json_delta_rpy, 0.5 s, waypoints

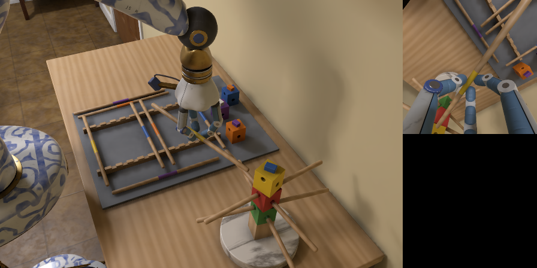R 519 -114 211, -1 0 -100, 92 38 -1, 14, tips 0 -14 147, 12 9 146, -13 9 147. Base. Camera 272 -706 807, 29 67 -68, 92 -40 0

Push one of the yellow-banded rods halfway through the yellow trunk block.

{"arm": {"position": {"x": 11.8, "y": -16.0, "z": 3.6}, "rotation": {"roll": -0.7, "pitch": -0.5, "yaw": 0.3}, "grip": 0.09, "thumb": {"thumb_x": 0.0, "thumb_y": 2.7, "thumb_z": -0.9}, "index": {"index_x": -0.5, "index_y": -1.3, "index_z": -0.3}, "middle": {"middle_x": -0.5, "middle_y": -1.3, "middle_z": 0.1}}, "base": {"forward": 0.1, "left": -0.2, "turn_left": 0.0}}
